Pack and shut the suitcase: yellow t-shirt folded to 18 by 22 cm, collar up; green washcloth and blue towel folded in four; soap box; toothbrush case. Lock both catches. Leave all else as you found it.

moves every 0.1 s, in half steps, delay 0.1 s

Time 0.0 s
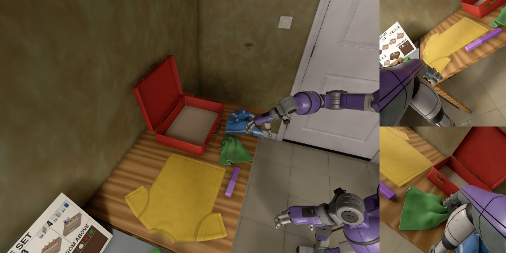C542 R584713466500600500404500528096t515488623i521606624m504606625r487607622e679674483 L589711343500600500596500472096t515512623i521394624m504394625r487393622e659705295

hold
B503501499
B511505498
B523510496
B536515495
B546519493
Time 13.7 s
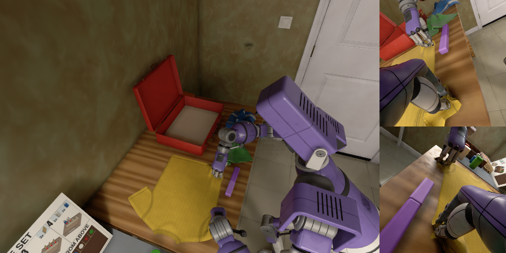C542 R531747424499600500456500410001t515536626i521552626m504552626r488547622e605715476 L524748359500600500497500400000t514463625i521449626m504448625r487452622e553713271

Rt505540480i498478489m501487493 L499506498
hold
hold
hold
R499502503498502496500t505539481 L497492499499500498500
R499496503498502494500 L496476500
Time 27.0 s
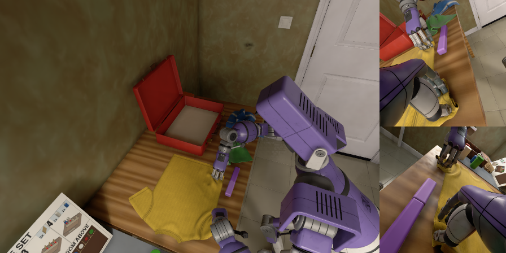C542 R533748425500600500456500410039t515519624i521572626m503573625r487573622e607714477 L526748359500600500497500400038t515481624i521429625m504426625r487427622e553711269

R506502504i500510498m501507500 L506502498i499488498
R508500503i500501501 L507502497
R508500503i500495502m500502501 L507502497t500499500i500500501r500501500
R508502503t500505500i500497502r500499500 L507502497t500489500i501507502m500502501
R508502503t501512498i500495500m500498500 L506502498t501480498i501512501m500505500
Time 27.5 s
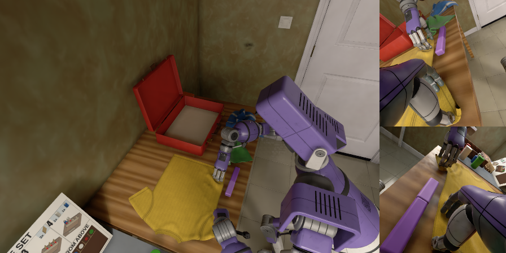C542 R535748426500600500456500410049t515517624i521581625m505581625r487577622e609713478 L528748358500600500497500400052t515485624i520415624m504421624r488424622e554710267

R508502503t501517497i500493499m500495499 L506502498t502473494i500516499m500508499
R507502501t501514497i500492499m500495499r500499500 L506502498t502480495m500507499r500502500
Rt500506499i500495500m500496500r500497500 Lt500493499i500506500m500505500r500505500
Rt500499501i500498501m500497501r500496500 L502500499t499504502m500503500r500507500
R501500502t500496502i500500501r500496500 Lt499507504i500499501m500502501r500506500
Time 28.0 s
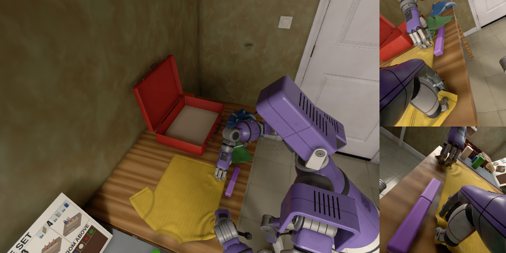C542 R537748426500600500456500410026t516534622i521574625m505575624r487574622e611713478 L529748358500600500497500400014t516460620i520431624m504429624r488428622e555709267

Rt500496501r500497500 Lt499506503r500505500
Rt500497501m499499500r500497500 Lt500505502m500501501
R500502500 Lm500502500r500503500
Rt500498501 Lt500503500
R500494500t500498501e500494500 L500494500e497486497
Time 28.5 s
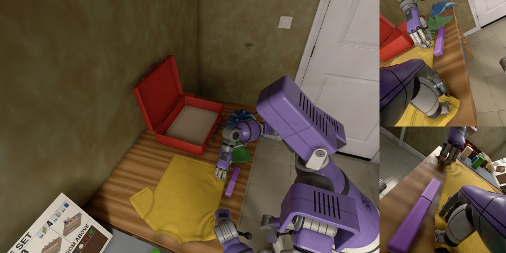C542 R537748427500600500456500410030t515528624i521574625m504573625r487570622e611713478 L529748358500600500497500400021t515468623i520431625m504432625r488435622e555709267

R498476501e501480497 L498478501501500502500t500503500e491462493
R498458501501500502500t500494500i500498500m500499500r500503500e500466496 L498460501t500502501i501499500e488444492
R497448499t500490500i500503500m500504500r500508500e500458496 L498450501t500509501i501497500m500495500r500492500e489438494
R500452500e500456496 L500450500t500513501i500493501m500491501r500489500e492440497
R500464500e504460494 L502462499r500489500e497448497
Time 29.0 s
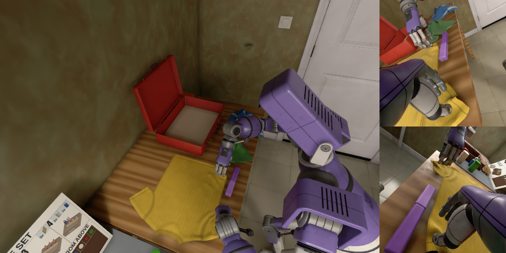C542 R536738427499600500456500410042t515519624i521576625m504576625r487576622e611705478 L529738358499600500497500400034t515477624i521427625m504428625r488429622e552696265

R502480499499500498500e504474494 L502478499499500498500m500495500e499462498
R502496499 L502496499i500499500e500484500
Le500498500
hold
hold
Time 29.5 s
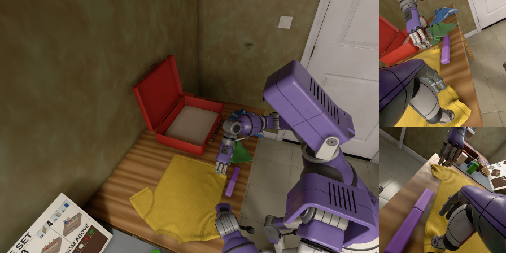C542 R537735427500600500456500410045t515517624i521577625m504577625r487577622e611701477 L529736358500600500497500400045t515483624i521423626m504423625r488423622e552692265

R500498500500502500500t500501500i500499500r500499500 L498498501500498500500t500499500i500501500r500501500
R500500500500508500500t500506500i500494500m500494500r500494500 L497502503500492500500t500494500i500506500m500506500r500506500
R499500503500514500500i500490500m500489500r500490500 L494504507499484498500m500511500r500510500
R499502503500518500500i500495500r500495500 L492506508499480498500t500495500i500506500m500507500r500505500
R499502503500520500500t500504500i500495500m500496500r500495500 L491506508499478498500t500496500i500506500m500505500r500505500
R501502502500522500500m500499500 L492506508497478499500t500496500
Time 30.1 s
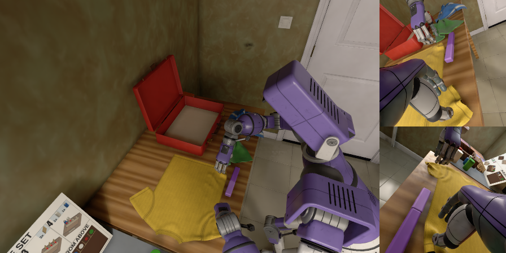C542 R537736427500600500447500415030t515523624i521569625m504567625r487570622e613702477 L528737359501600500509500400031t515477624i521430626m504432625r488431622e553694266

R501502502500522500500t500504500 L492506508497476499500t500499500i500502500m500501500
R499502503500522500500t500502499i500498499m500499500 L492506508497474499500t500494499i500504499m500503500
R499502503501524502500t500507499i500495499m501497500 L491506508499472498500t500498500i500500499m500501500
R499502503501526502500t500501500i500499500m501500500 L491506508497472499500
R500504504500528500500t500504500i500498500m500499500 L492506508497470499500i500498500m500499500
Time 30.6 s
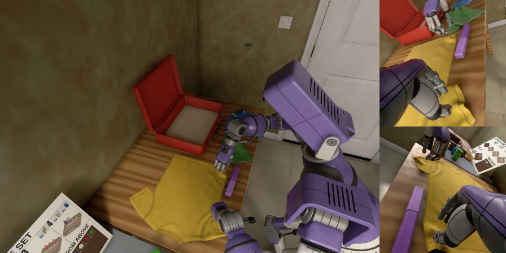C542 R536736428500600500428500430020t516530624i521563625m504565625r487567622e617702477 L525738361503600498534497406023t515472624i521434625m504434625r488433622e554699269

R500504504500530500500t499498501i500503501m500501501 L492506508497468499500
R500504504500530500500m500501500 L492506508497466499500
R500504504500532500500 L494506507497464497500
R498504505500532500500t500499500i500501500 L496506506497464497500
R500506504500534500500 L495506504497464497500
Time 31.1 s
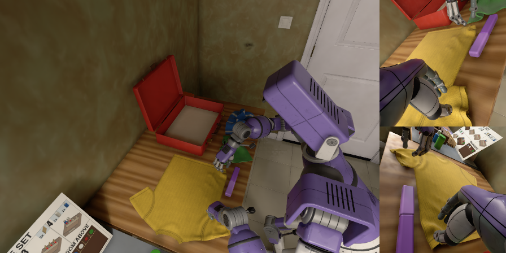C542 R536737429500600500412500453024t515528625i521566626m504567625r487567622e621705475 L524740363506600497561494421024t515473625i521434625m504434625r488433622e557707275

R500506504501534502500 L497506503497464499500
R500506504501532502500 L499506503498462501500
R498504505500530500500 L501504502498462501500
R498504505500528500500 L502502499498464501500
R498504505500528500500 L504502498499464503500
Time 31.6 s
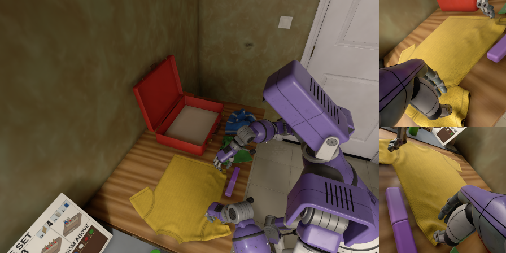C542 R536739430500600500403500477024t515528624i521566626m504567625r487567622e623709472 L523741363508600498581493442024t515473625i521434625m504434625r488433622e560715282

R501504506500528500500 L504502498497464503500
R501504506502526499500 L504502498497466503500
R500506504500524500500 L504502498499468503500
R500506504500524500500 L506502498499468503500
R500506504500524500500 L508502499499470503500
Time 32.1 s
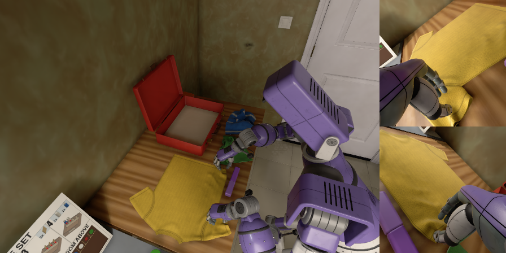C542 R536740432500600499400500502024t515528624i521566626m504567625r487567622e623713467 L524742363506600499596494473024t515473625i521434625m504434625r488433622e565721289

R500506504502522499500 L506502499499472503500
R499508503502520499500 L504502498499474503500
R499508503500518500500 L504504498498476501500e504514524
R501510502500518500500 L506504498498476501500
R501512502500518500500 L506506498499478503500
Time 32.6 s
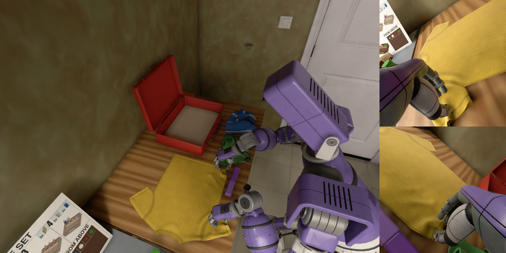C542 R536742433500600500402500520024t515528624i521566626m504567625r487567622e623717463 L526742362504600499600496496024t515473625i521434625m504434625r488433622e568725296

R500526500500514500500 L507522497501482506500
R500538500500510500500 L507538495501488506500
R500532500502506499500 L506532498500494504500
hold
hold
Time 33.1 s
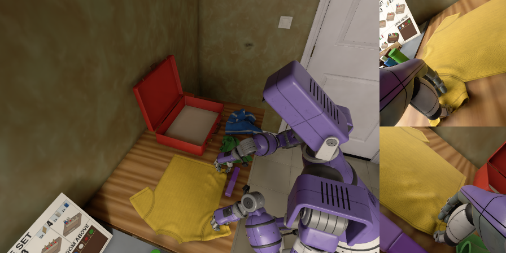C542 R536748433500600500404500528023t515528624i521566625m504566625r487567622e624720459 L527748362500600500600500506024t515472624i521434625m504434625r488433622e573726296

L500502500500500500500
Li500500501
Rm499500501
Rt500503500i500498500m500499501r500497500 Lt500497500i500501500m500503500r500503500
R498504501t500505500i500495500m500496501r500495500 L497502499t500495500i500506500m500505500r500505500
R496504502t500505500m500495500r500495500 L496502500r500505500
R496504502t500505500i500495500m500495500r500494500 L494502501t500495500i500506500m500505500r500505500
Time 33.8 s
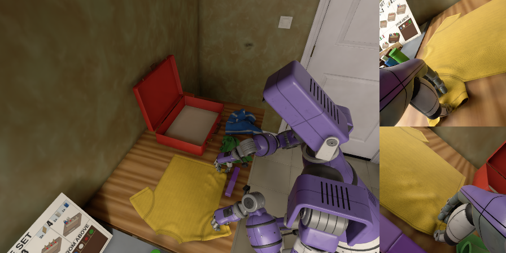C542 R535747433500600500404499528016t515532624i521562625m504562625r487563622e624720459 L527748362500600500600500506016t515469625i521438626m504438625r488437622e572726295

R496504502t500504500i500495500m500495500r500494500 L494504501t500495500i500506500m500505500r500505500
R496504500t500504500i500495500m500495500r500494500 L494504501t500495500i500506500m500505500r500505500
R496504500t500505500i500495500m500495500r500494500 L495502498t500495500i500506500m500505500r500505500
R496504502t500505500i500495500m500495500r500494500 L495504498t500495500i500507500m500505500r500505500
R496504502t500505500i500495500m500495500r500494500 L496504500t500494500i500507499m500505500r500505500
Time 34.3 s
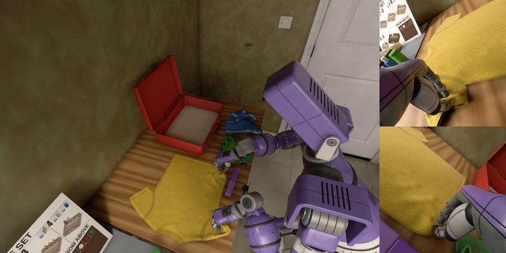C542 R534747433500600500404500529004t515537625i521556626m504556625r487554622e623720459 L525748362500600500600500506004t515464625i521445626m504444625r488444622e572726296

Rt500506500i500494500m500495500r500494500 Lt500494499i500507498m500505500r500505500
Rt500508499i500494499m500495500 L497504499t500493499m500506500r500505500
Rt500509499i500494499m500494500 L497504499t500497499m500506500r500505500
R500506500500500500500t501511496i500494498m500497498 L498504501500500500500t502483495i499509497m501504498
Rt502525491i498487495m501493496 L500504500t503470487i498516493m501507495
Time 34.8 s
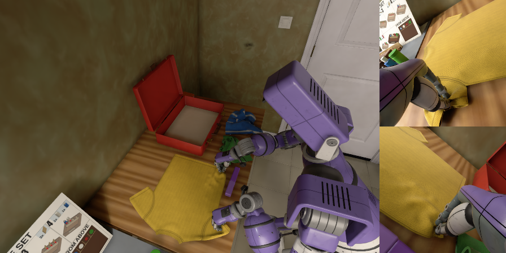C542 R533747433500600500404500529000t515538626i521550626m504551627r487548622e622720459 L525747362500600500600500506000t515463626i521449626m503451626r488452622e571726296

R502506499t504537483i497481491m501490494 Lt505461481i498521490m501509494
Rt505540480i498479490m501489494 Lt505462481m501510494
hold
Rt506530484i498483491
Ri498483491 Li498522489
